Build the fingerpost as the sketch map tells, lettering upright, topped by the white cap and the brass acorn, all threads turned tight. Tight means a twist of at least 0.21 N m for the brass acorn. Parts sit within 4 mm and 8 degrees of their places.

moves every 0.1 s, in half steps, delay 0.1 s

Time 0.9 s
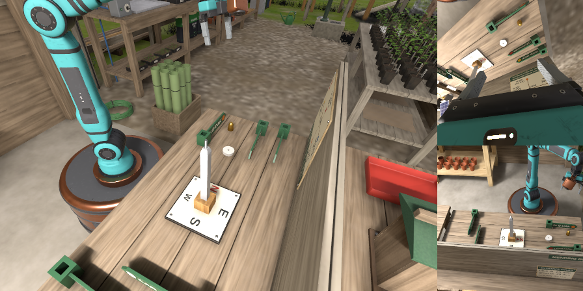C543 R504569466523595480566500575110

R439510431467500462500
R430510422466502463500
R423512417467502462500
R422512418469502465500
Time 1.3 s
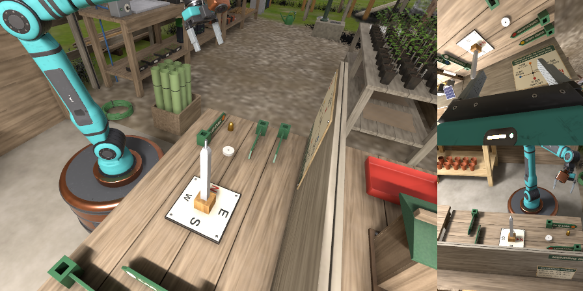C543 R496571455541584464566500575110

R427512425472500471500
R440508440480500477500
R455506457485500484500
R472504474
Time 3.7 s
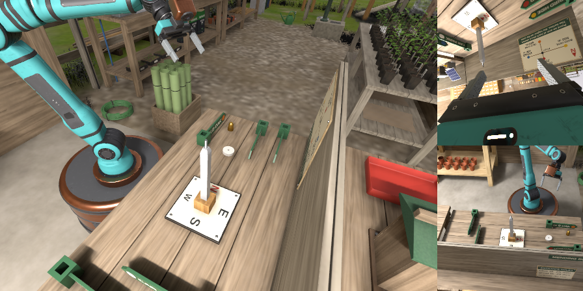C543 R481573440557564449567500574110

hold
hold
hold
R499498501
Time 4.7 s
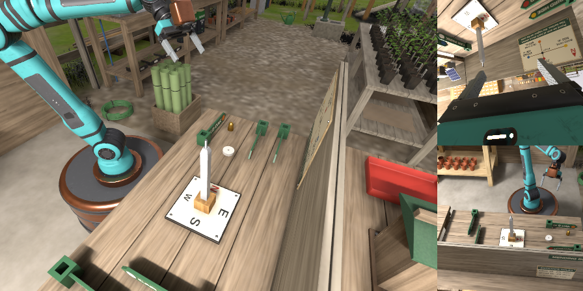C543 R481574440558564449566500575110

R559542505505460506500
R568548506505454506500
R572552509505452507496
R571552514502450508500
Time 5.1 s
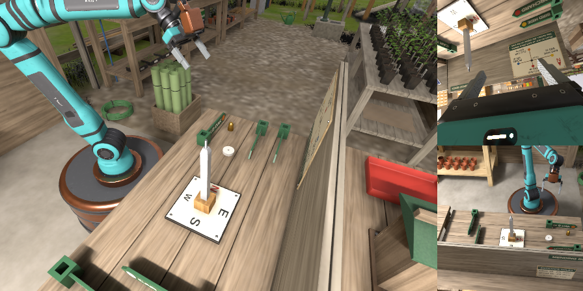C543 R489580440564567462551500586110

R572554518503450505491
R572554522502450506500
R572556526502450506491
R572556530502450506500
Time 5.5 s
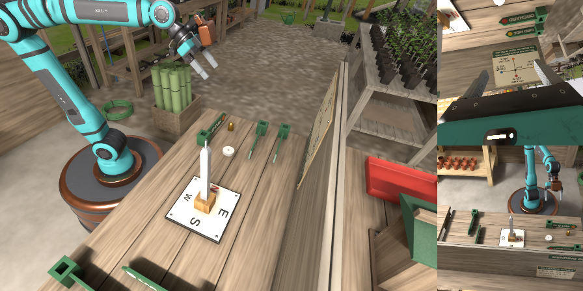C543 R501589442568571482526500597097

R571558531501450504490
R572558531501450504500
R570560530500450502491
R570562529500448502500
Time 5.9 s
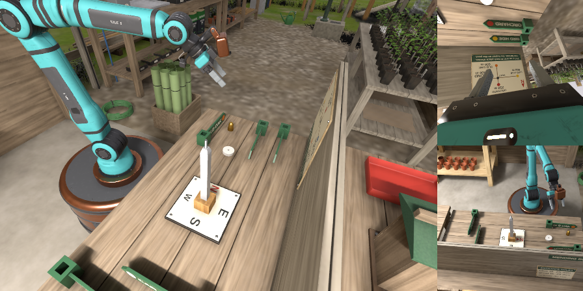C543 R513598447569573501499500600078

R570564526500448500491
R569564523500448500500
R569566520500450500490
R568566516501450498500
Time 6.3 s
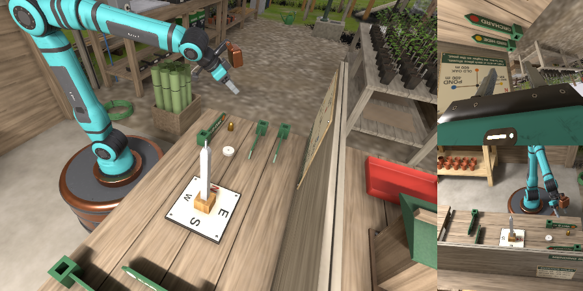C543 R524608451565574519471500596060

R568568513501450498490
R567570513502450496500
R565574510501448498500
R566576508502450497500
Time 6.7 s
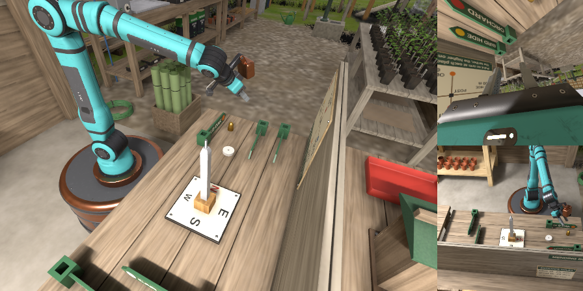C543 R535619454558573536446500584040

R565576506504450498500
R564578508504450498500
R564580506504450499500
R563586508503450497500
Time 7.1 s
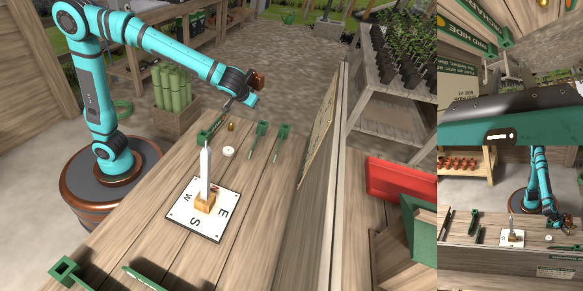C543 R546632455546572552425500567040

R563592509503452498500
R552592513502460499500
R539584515502472499500
R522566513500484500500
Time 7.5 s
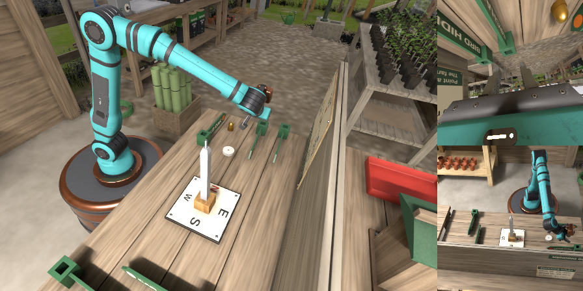C543 R556647456531571563411500545040

R509548511500492500500
R503526507
hold
R499502503
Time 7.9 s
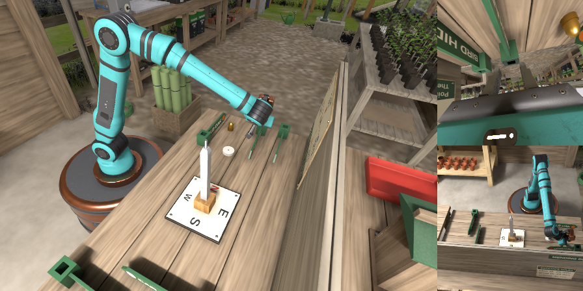C543 R560656458527571565408500538040

R498498501
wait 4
R497494499
hold
hold
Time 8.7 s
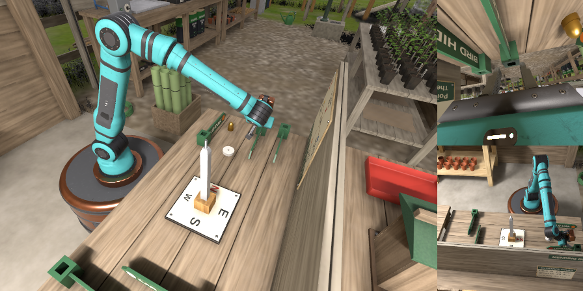C543 R560657458527571565408500538040

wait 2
R499512509
R501526519
R502548527501500497500
R504558526
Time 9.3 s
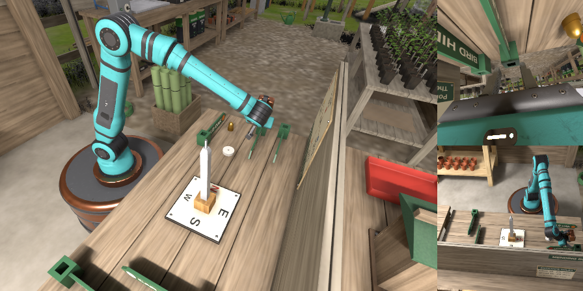C543 R560658459527571565408500538040

R502558521
R501550513
R499534507
R497520503
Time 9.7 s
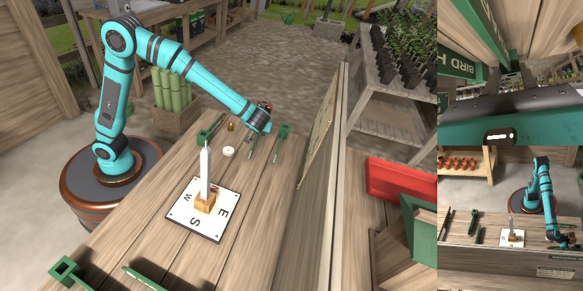C543 R561667463527570565408500538040

R498508501
hold
hold
R497496499500500500460
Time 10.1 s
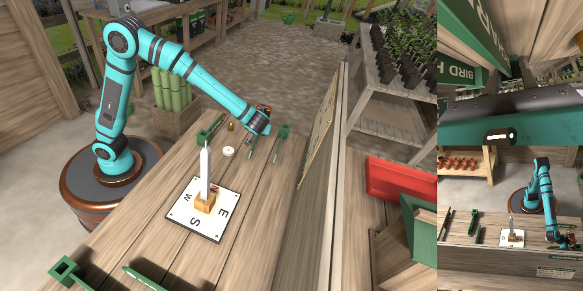C543 R561670463527570565408500538040

hold
hold
hold
hold
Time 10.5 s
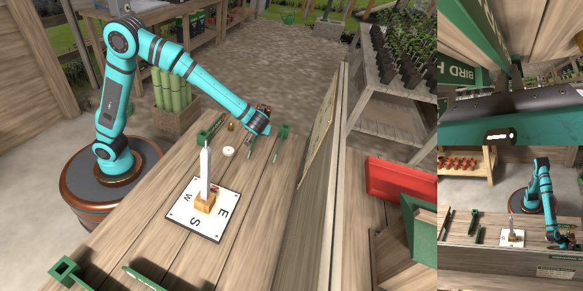C543 R561670463527571565408500538008

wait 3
R497468499
R496438495500506500500
R491398484500518500500
R483372470500530500500
R479372459501542497500
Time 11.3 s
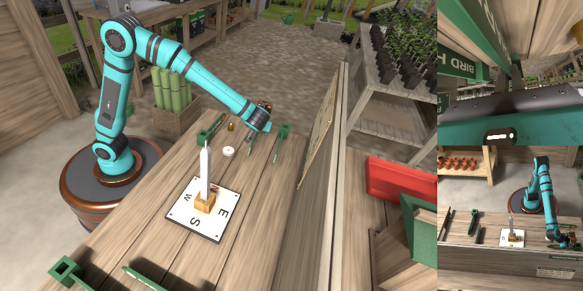C543 R561664463529571565409500541008

R478382451501548497500
R477400448501550497500
R476412446500552500500
R475418446500552500500
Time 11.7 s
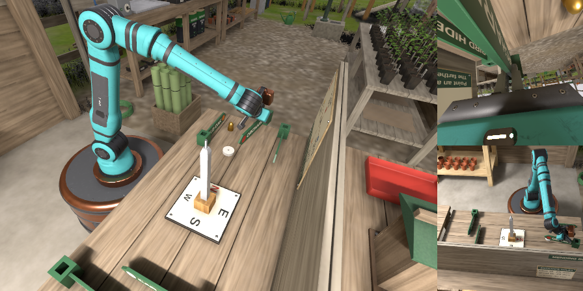C543 R558646456544570556421500561008

R473422443500552500500
R472422440500552497500
R470426439500554497500
R470426436500554497500
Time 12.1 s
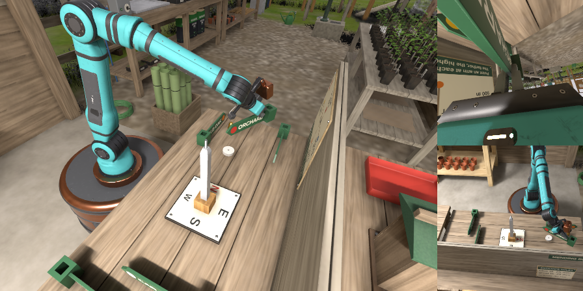C543 R554634447558571541442500581008

R469426436500554500500
R468428434500552500500
R467430434500552500500
R467432434499552497500
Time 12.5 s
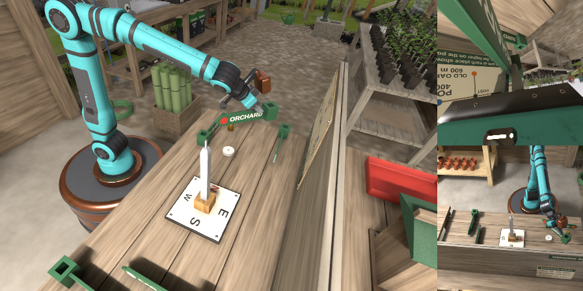C543 R550623437567570523468500595008

R466436431499552498500
R466438431498554498500
R464442430500554500500
R463444431500554500500
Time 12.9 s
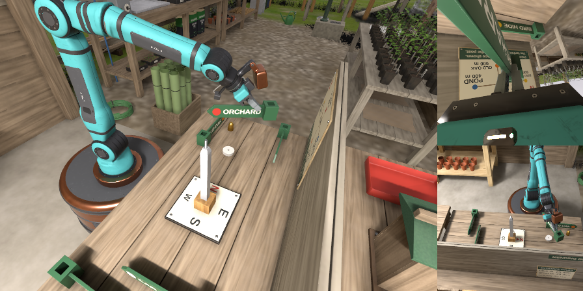C543 R545614426571570502496500600008

R463448429500552500500
R462450430498552500500
R461452432498552498500
R460454434498554499500
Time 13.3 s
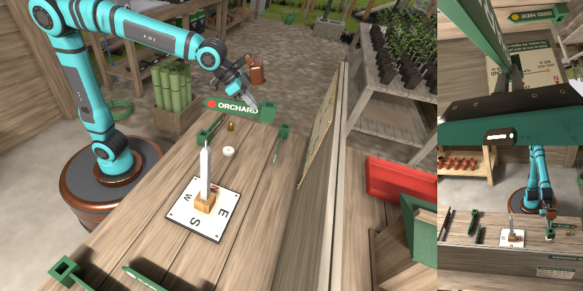C543 R539606415569570482525500597008

R461456435497554499500
R462458436498554501500
R462458439498554501500
R462458441500554500500
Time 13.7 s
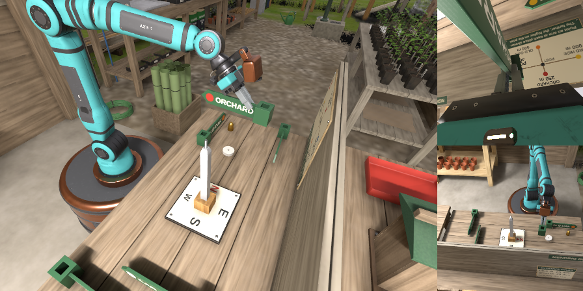C543 R533600405561570463552500585008

R462458443500554500500
R464460447500554500500
R464460448497552500500
R465462452497552500500
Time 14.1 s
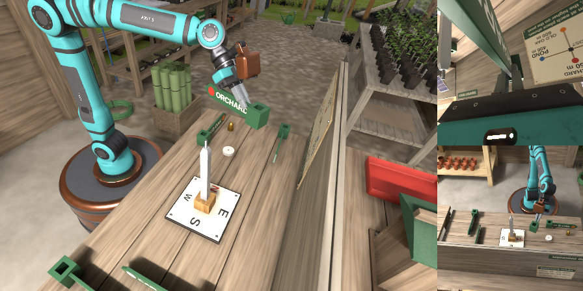C543 R528594396547570447575500567008

R463462454497552500500
R461464457499554502500
R461466459499554502500
R462470460499554502500
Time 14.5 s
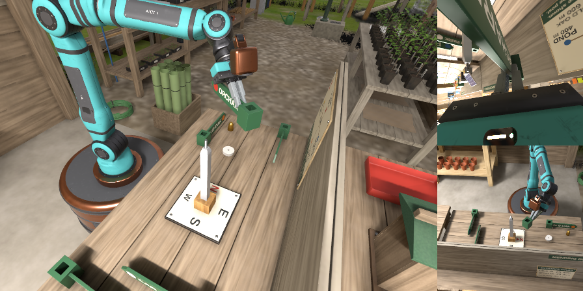C543 R522588388530570435590500543008

R459472461497554501500
R457476462498554499500
R455480461498554502500
R453482463500554500500
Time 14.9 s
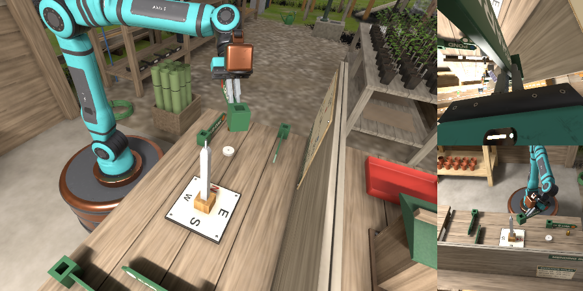C543 R516585382510570429599501515008

R453486462500554502500
R452492462500552502500
R451496464500552502500
R455502468500546502500
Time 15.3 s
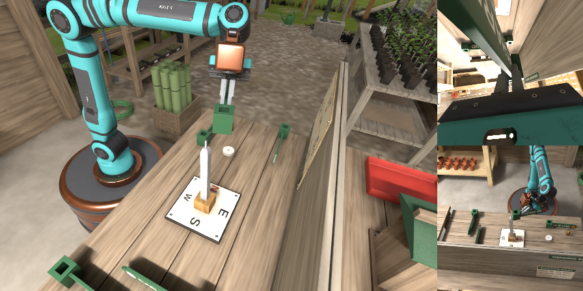C543 R509583376489570430599500485008

R461506474498540502500
R470510482499530502500
R478512486498520501500
R488508492500512500500
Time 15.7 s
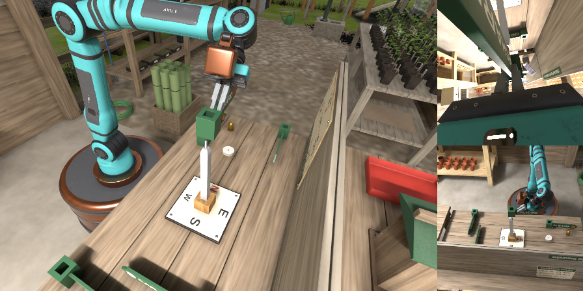C543 R503584371473570434593501463008

R492502497
hold
hold
hold
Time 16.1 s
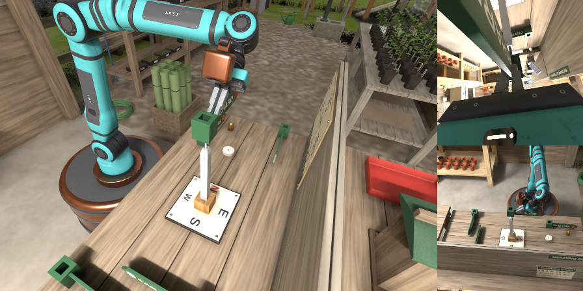C543 R502586370469570435591501458008

hold
R503512501
R504528500499498498500
R505546502
R503552501
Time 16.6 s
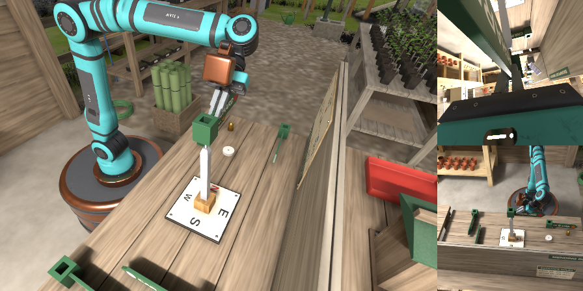C543 R502588370470570435591501458008

R499552503
R498550501502500499500
R498552501
R496556502
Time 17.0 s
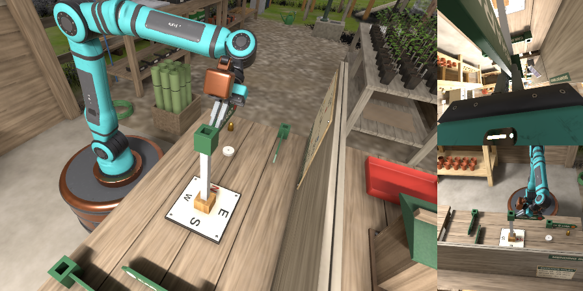C543 R503597370470570435591500459008

R496570502
R499588503
R499608503
R499624503
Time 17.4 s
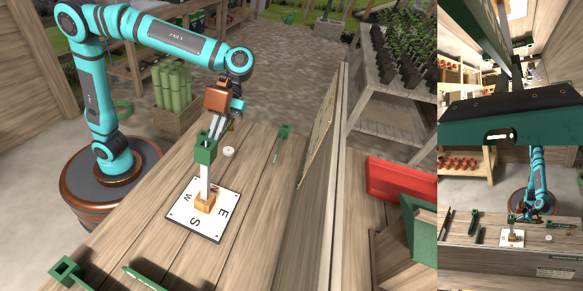C543 R502609370470570435591500459008

R499634503
R497646503
R499642503
R497636503
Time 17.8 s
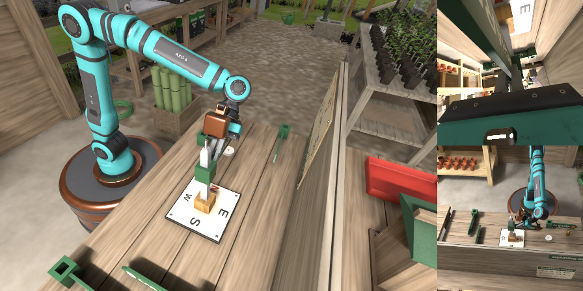C543 R503631370470570435591500459008

R497618503
R499598503
R499568503
R499542503
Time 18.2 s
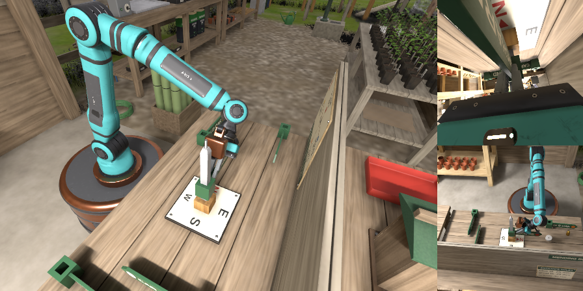C543 R503651370470570435591500459008

R497522503
hold
R499498503
hold
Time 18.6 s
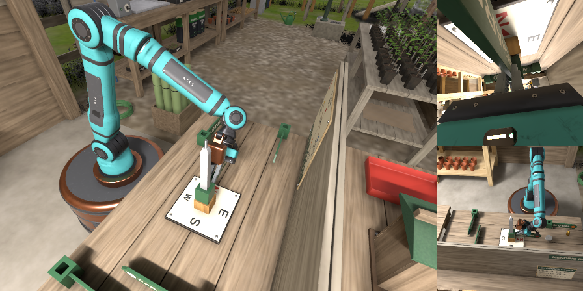C543 R502655370471570435591500459008

hold
R498496501500500500532
hold
R498496501
hold
